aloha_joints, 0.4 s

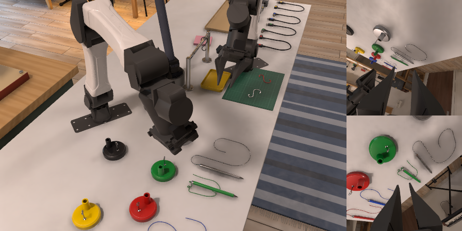R joints 8 14 88 62 76 4, 409 -206 127, 23 27 -93, -14 96 25, 20. L joints 49 -18 123 32 91 20, 265 47 142, 46 -50 -73, 53 82 -22, 36. Camera 905 -460 714, -67 34 -66, 47 88 -3
[0.854, -0.316, 2.151, 0.560, 1.591, 0.356, 0.48, 0.143, 0.246, 1.533, 1.087, 1.329, 0.068, 0.27]

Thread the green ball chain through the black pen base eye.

[1.104, -0.081, 1.997, 0.488, 1.654, 0.286, 0.40, 0.344, 0.596, 1.161, 1.190, 1.521, 0.183, 0.21]
